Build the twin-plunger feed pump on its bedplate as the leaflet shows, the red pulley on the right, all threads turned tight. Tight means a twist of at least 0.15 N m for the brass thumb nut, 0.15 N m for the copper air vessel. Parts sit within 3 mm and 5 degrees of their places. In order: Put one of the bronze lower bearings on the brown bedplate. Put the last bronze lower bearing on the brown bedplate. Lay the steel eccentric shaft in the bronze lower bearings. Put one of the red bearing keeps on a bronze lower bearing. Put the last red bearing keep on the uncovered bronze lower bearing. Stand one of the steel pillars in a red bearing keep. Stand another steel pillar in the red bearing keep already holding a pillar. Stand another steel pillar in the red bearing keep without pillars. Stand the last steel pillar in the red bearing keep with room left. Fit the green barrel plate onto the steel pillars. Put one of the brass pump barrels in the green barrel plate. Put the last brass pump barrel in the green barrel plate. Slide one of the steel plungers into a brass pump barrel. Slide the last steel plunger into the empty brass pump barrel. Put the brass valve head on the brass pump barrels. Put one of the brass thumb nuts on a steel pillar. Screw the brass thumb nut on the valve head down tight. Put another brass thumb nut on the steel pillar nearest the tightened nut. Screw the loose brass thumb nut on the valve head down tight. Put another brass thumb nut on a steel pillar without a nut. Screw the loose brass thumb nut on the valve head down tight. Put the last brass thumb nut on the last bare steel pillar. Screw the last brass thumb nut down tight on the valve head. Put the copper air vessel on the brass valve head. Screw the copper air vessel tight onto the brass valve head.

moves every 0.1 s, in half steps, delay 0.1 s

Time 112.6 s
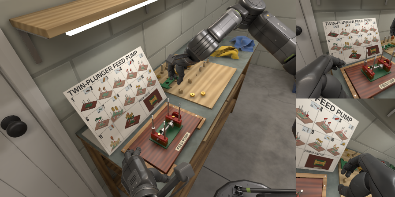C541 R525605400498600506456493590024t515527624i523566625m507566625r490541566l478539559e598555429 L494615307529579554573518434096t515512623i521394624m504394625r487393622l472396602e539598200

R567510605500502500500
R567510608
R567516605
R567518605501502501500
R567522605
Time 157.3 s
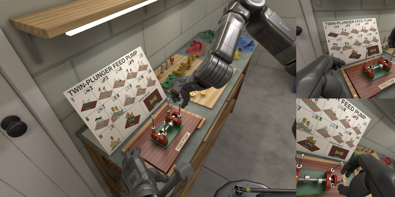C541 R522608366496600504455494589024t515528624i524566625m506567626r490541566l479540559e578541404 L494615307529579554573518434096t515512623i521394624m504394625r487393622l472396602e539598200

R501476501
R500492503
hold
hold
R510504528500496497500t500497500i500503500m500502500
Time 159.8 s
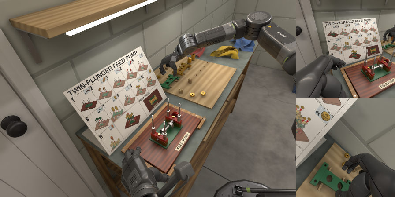C541 R519636451507599508419500559050t515514624i524580625m506579626r490541566l479540559e614574440 L494615307529579554573518434096t515512623i521394624m504394625r487393622l472396602e539599200

R501510499
hold
hold
hold
hold
hold
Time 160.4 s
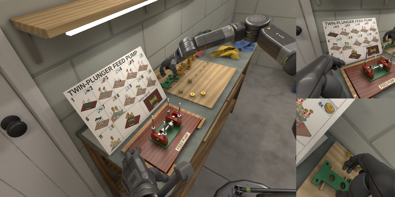C541 R519638451506599509419500559050t515514624i524580625m506579626r490541566l479540559e614575440 L494615307529579554573518434096t515512623i521394624m504394625r487393622l472396602e539598200

R500496497
hold
R500496497
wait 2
R503510497
R504522496
R504532496
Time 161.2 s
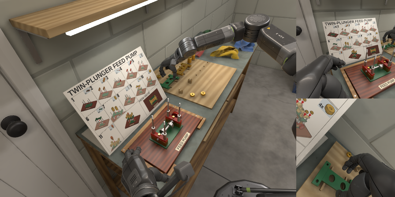C541 R519639451506599508419500559050t515514624i524580625m506579626r490541566l479540559e613576441 L494615307529579554573518434096t515512623i521394624m504394625r487393622l472396602e539598200

R501528499
R501528499
R501522499
R501514499
hold
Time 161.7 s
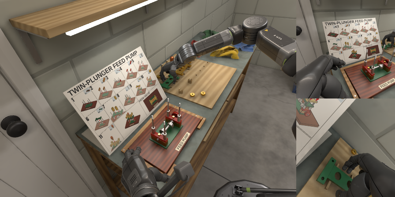C541 R519646450506599509419500559050t515514624i524580625m506579626r490541566l479540559e612578441 L494615307529579554573518434096t515512623i521394624m504394625r487393622l472396602e539598200

hold
hold
Rt500506500i500495500m500494499
hold
Ri500495500m500494500
Rt500504500i500495500m500495500
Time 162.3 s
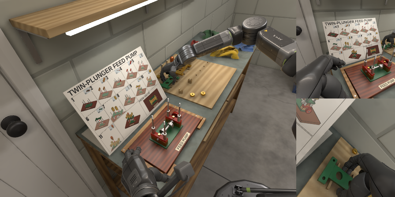C541 R519647450506599509419500559040t515519624i524575625m506573625r490541566l479540559e612578441 L494615307529579554573518434096t515512623i521394624m504394625r487393622l472396602e539598200

Rt500504500i500495500m500495500
Rt500504500i500495500m500501500
Rt500501500i500499500m500499500
Rt501510498i499495499m500494498r500500498l500500499
Rt502520495i498490498m500489497r500500497l500500497
Rt502526492i498487496m499487495
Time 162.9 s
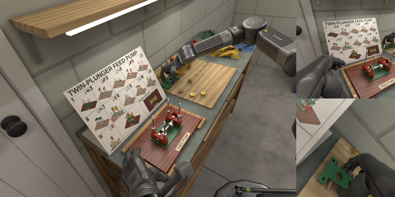C541 R519647450506599509419500559033t515522624i524571626m507571625r490541565l478540558e612578441 L494615307529579554573518434096t515512623i521394624m504394625r487393622l472396602e539598200

R501488499m499488496r500500497l501501498
R501468499t502526492i499486496m499486495r500500497l501501498
R504440496l501501498
R508416491r500500497l500500498e516474501
R523408472e525472499
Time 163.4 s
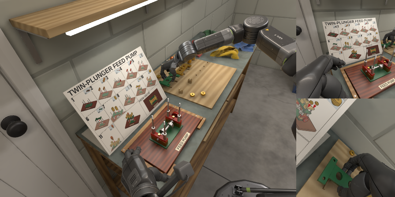C541 R519640450506599508419500559032t515523624i524570625m506570625r490541561l479541555e613577441 L494615307529579554573518434096t515512623i521394624m504394625r487393622l472396602e539598200

R542416449i498486497m500487496r500501497l500500498e538478503
R562430427e550488505
R572440416
R568444408r500501498l500501498
R557446400
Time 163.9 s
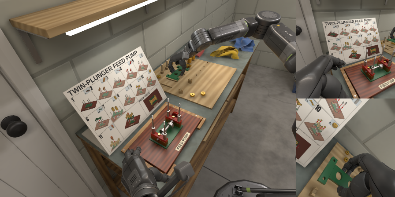C541 R533622434505599509419499559032t515523624i524570625m506570626r490542557l478541552e625573442 L494615307529579554573518434096t515512623i521394624m504394625r487393622l472396602e539598200

R537450392
R516454385e458458486
R494458380e434440477
R477462381e414436467
R463468381e401440457
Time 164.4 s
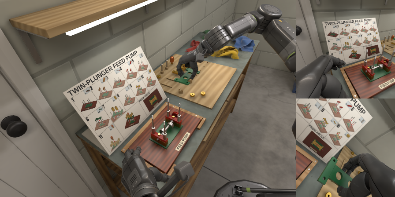C541 R535612407506599509419499559032t515523624i524570625m506570626r490542556l478542551e615563438 L494615307529579554573518434096t515512623i521394624m504394625r487393622l472396602e539598200

R454474384e394442446
R446476388e393448437
R440478391e398454431
R439480392e399464421
R438480394e406470416
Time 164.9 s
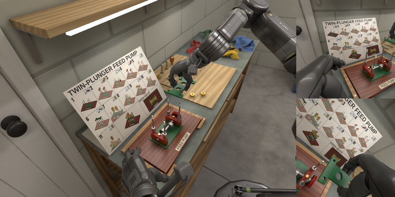C541 R522607381506599509419500559032t515523624i524570625m506570626r490542556l478542551e590551422 L494615307529579554573518434096t515512623i521394624m504394625r487393622l472396602e539598200

R440482396e414476413
R441484399e423480410
R451494414
R466514442
R485522472
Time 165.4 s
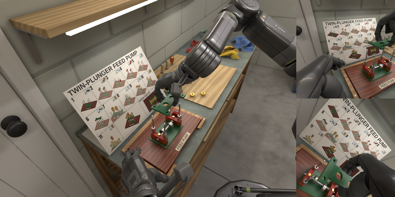C541 R509606359507599509419500559032t515523624i524570625m506570626r490542556l478542551e573547404 L494615306529579554573518434096t515512623i521394624m504394625r487393622l472396602e539598200

R495514493
R501502501
hold
hold
hold
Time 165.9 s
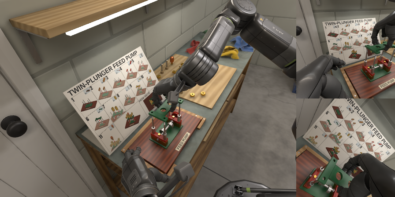C541 R508608358506599509419500559032t515523624i524570625m506570626r490542556l478542551e572549403 L494615307529579554573518434096t515512623i521394624m504394625r487393622l472396602e539598200

hold
R503498503
R504498504
hold
hold
hold
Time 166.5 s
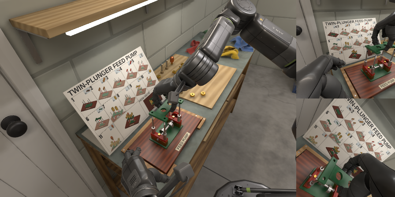C541 R508609358506599509419500559032t515523624i524570625m506570626r490542556l478542551e572549403 L494615307529579554573518434096t515512623i521394624m504394625r487393622l472396602e539598200

R500502503501500499500
R500508503506500497500
R500512503
R501512501
R503512500
R504514501
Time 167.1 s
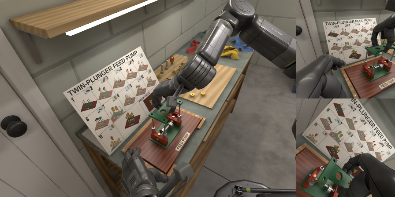C541 R508611358508599511419499559032t515523624i524570625m506570626r490542556l478542551e570550402 L494615307529579554573518434096t515512623i521394624m504394625r487393622l472396602e539598200

R503514500
R501514501
R501508501t501525492r500501499
R503502503
hold
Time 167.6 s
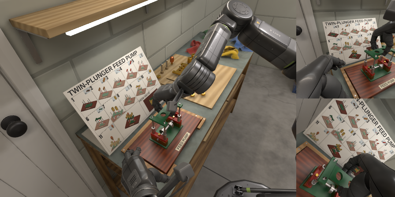C541 R508615358507599511419499559032t515523624i524570625m506570626r490543556l478542551e570551402 L494615307529579554573518434096t515512623i521394624m504394625r487393622l472396602e539598200

hold
R503496503
R503494503
R503496503
R503500503500498500500
hold
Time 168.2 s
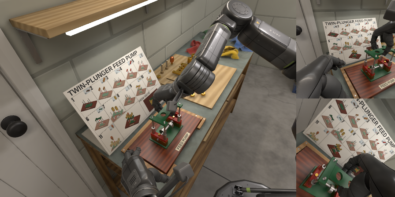C541 R508615359508599511419500559032t515523624i524570625m506570626r490543555l478542551e570552403 L494615307529579554573518434096t515512623i521394624m504394625r487393622l472396602e539598200

hold
hold
R503518500
R503540500e490516499
R503556500e484522494
R501548501
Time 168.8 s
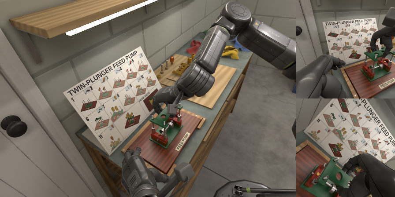C541 R508621358508599511419500558032t515523624i524570625m506570626r490543555l478542551e568554402 L494615307529579554573518434096t515512623i521394624m504394625r487393622l472396602e539598200

R503536503
R504522501
R501510501
hold
hold
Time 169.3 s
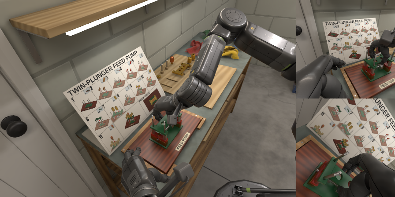C541 R508628358508599511419500558032t515523624i524570625m506570626r490543555l478542551e567557402 L494615307529579554573518434096t515512623i521394624m504394625r487393622l472396602e539598200

hold
Rt501513498i500493499m499493498
R504498501t500501500i500500501m500499500
Rt500499500i500501500m500501500
Rt500499500i500502500m500502500
Rt500498499i500502499m500502499
Rt500498500i500502500m500502500
R501498501t500493500i500507500m500507500r500499504l500499503
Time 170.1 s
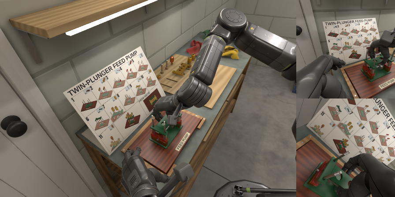C541 R508628358508599511419499558038t515520624i524573626m506573625r490543555l478542551e567557402 L494615307529579554573518434096t515512623i521394624m504394625r487393622l472396602e539598200

Rt500494500
Rt500496500r500498507l501498506
Rr500499503l501499503
Rr500500502
Rr500500502l500500502
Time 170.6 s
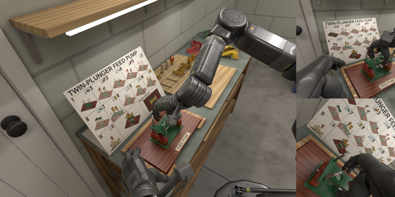C541 R508628359508599511419500558050t515514624i524580626m506580626r490541562l479540556e567557402 L494615307529579554573518434096t515512623i521394624m504394625r487393622l472396602e539598200

R503494503
R503484503r500500502
R501466501r500500502l500500502
R503450500
R503430500e515466495
R503414503r500499501e521460498
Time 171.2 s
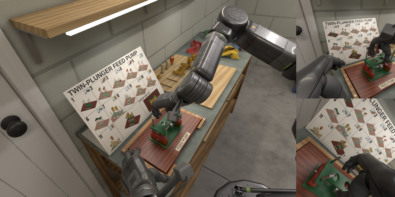C541 R508621358508599511419500558050t515514624i524580626m506580626r490541565l478539559e569553403 L494615307529579554573518434096t515512623i521394624m504394625r487393622l472396602e539598200

R501412501e521460495
R501428501
R503456500
R501478501
hold
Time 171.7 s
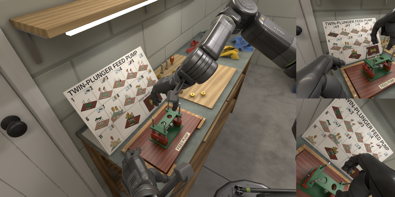C541 R508606358508599511419500558051t515514624i524580626m506580626r490540566l478539559e572547402 L494615307529579554573518434096t515512623i521394624m504394625r487393622l472396602e539598200

hold
hold
R514500529499502501500t500503500i500497499m500497499
R524504560t500505500i500494499m500494499
R535508595499504501500i500495500m500495500
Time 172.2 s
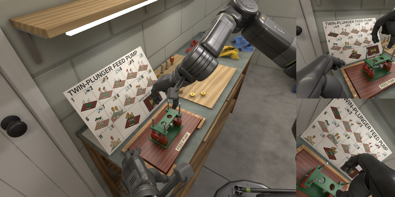C541 R509606363507599511419499559045t515516624i524577625m506577625r490540566l478539559e575548406 L494615306529579554573518434096t515512623i521394624m504394625r487393622l472396602e539598200

R541510609499504501500t500501500i500500501m500501500e566514579
R544510617497504503500t501507499i499498500m500498500r500500499e578518583
R544508614497504503500t500501500i500498500m500498500r500501500e583524579
R543510616497504500500t500504499i500496499l501500500e585532576
R545510617497504500500t501511498i500493499m500494499r500500498l501500498e589536568
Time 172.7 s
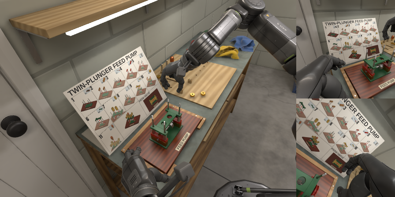C541 R518608387506599509421499561037t515521624i524573625m506574625r490540566l478539559e589552422 L494615307529579554573518434096t515512623i521394624m504394625r487393622l472396602e539598200

R543510619499504501500t500499500i500501500m500500501r500499500l501500500
R544512614499504501500t500496501m500501500r500500501
R543510616499504501500
R543510616497506503500i500501500e592546539
R544510617e588542529
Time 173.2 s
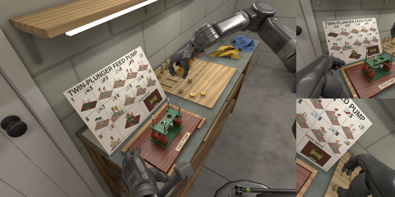C541 R529612418505600506423500564037t515521624i524573625m506573625r490540566l479540559e615564438 L494615307529579554573518434096t515512623i521394624m504394625r487393622l472396602e539598200

R544508617499504501500
R543508616499504501500
R543510616497506503500
R543510613
R544510614499504501500
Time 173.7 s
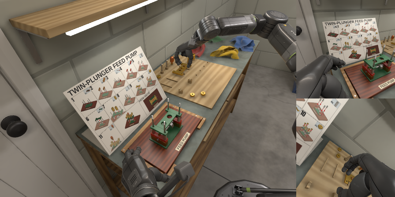C541 R539614446503600504426500567038t515520624i524573625m506573625r490540566l479540559e633575442 L494615307529579554573518434096t515512623i521394624m504394625r487393622l472396602e539598200

R543510613499504501500
R543510613499504504500
R543508613499504504500
R544510614499506501500
R543508613499506501500
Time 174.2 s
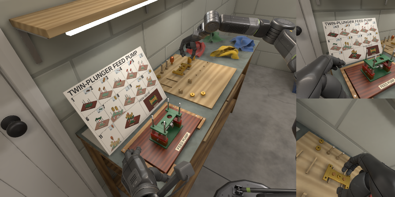C541 R548617471502600502428500569038t515520624i524573625m506573625r490540566l479540559e642582442 L494615307529579554573518434096t515512623i521394624m504394625r487393622l472396602e539598200

R543510613
R543516610500504503500
R540524602500504503500
R532538581500504503500
R521548554
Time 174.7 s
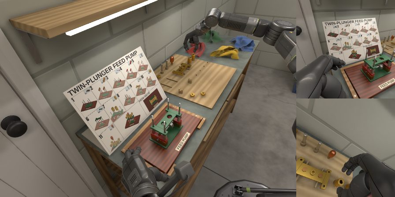C541 R558622497501600500430501571038t515520624i524573625m506573625r490540566l479540559e643584442 L494615307529579554573518434096t515512623i521394624m504394625r487393622l472396602e539598200

R511554529
R506548511
R503530503e501498501
hold
hold
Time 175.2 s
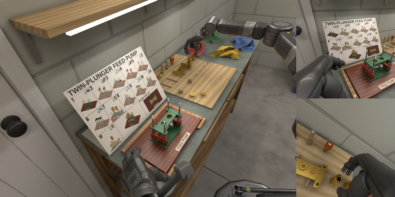C541 R560633503500600500430500572038t515520624i524573625m506573625r490540566l479540559e642585442 L494615307529579554573518434096t515512623i521394624m504394625r487393622l472396602e539598200

hold
hold
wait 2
R500494494
hold
hold
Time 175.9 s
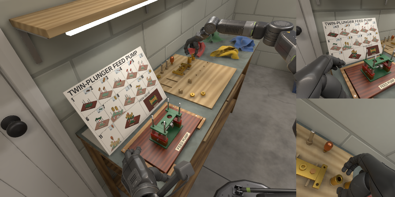C541 R560633503500600500430500572038t515520624i524573625m506573625r490540566l479540559e642584442 L494615307529579554573518434096t515512623i521394624m504394625r487393622l472396602e539598200

hold
R496508502499502501500
R492522506
R492530506
R496528502
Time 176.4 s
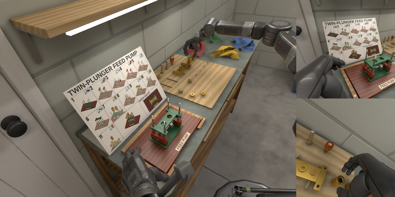C541 R558637504500600499431500572038t515520624i524573625m506573625r490540566l479540559e640584443 L494615307529579554573518434096t515512623i521394624m504394625r487393622l472396602e539598200

R500526497
R501522496
R503514497
hold
hold
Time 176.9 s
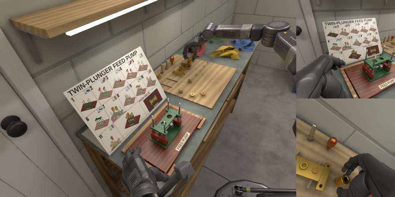C541 R558642504500600500431500572038t515520624i524573625m506573625r490540566l479540559e640585443 L494615307529579554573518434096t515512623i521394624m504394625r487393622l472396602e539598200

hold
Rt500505500i500496500m500496500
hold
Rt500505500i500496500m500496500
Rt500504500i500496500m500496500
Rt500503500i500496500m500496500
Rt500503500i500496500m500496500
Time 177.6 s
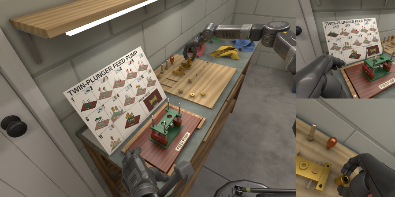C541 R558642504500600500431500572027t515526624i524568625m506568625r490540566l479540559e640585443 L494615307529579554573518434096t515512623i521394624m504394625r487393622l472396602e539598200

Rt500504500i500496500m500496500
Rt500499500i500496500m500501500
Ri500495500m500501500
Rt500503499i500499499m500498499
Rt500509498i499498499m500495499r500500498l500500499
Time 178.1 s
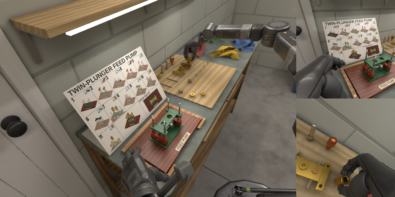C541 R558641504500600500431500572023t515526624i524562626m506566625r490540566l479540559e640585443 L494615307529579554573518434096t515512623i521394624m504394625r487393622l472396602e539598200

Rr500500497l500500497
R501486499t500506499m500497499
R501468499t500506499i500497499r500500497
R498442493t501508499i500496499m500496499r500500497l500500498
R495420485t501508498l500500498
